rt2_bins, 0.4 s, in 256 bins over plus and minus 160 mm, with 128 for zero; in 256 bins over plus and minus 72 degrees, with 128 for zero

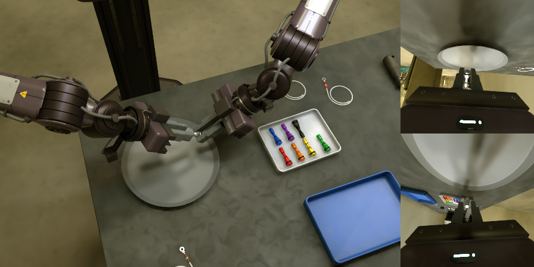R 446 34 98, -1 74 -67, -95 -21 -22, 17. L 446 75 69, 0 -76 -65, 100 0 0, 15. Base. Camera 837 -70 824, -45 17 -88, 32 95 1

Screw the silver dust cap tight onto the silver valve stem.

0 128 128 128 105 65 199 216 128 128 128 128 128 128 255 128 128 128
